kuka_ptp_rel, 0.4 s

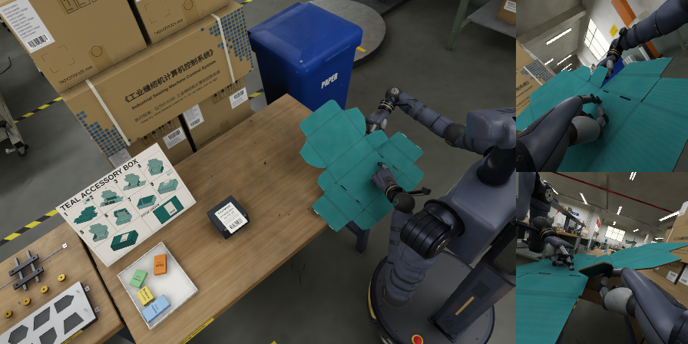R joints 45 21 -19 60 101 -102 -61, 535 -135 811, -36 50 -79, 9 86 50, 0, tips 33 78 94, 26 108 122, 6 40 64, -10 38 59, -22 38 54. L joints -6 14 -46 137 -21 -62 25, 385 -10 786, 44 -21 -87, -80 36 -48, 0, tips 33 -74 98, 29 -115 119, 6 -40 64, -10 -37 58, -22 -37 54. Torso joints 577. Base. Camera -107 773 2047, 55 -28 -79, -60 -79 -14

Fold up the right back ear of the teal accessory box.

R: PTP_REL {A1 6.49, A2 4.88, A3 -12.10, A4 8.13, A5 -0.63, A6 -1.13, A7 11.62}
R: SET_index({index_x 1.4, index_y 0.7, index_z -0.4})
L: PTP_REL {A1 -0.06, A2 0.05, A3 -0.01, A4 0.06, A5 -0.04, A6 0.04, A7 0.03}
L: SET_thumb({thumb_x -1.0, thumb_y -3.1, thumb_z -2.2})
L: SET_index({index_x -0.7, index_y 6.1, index_z 2.4})
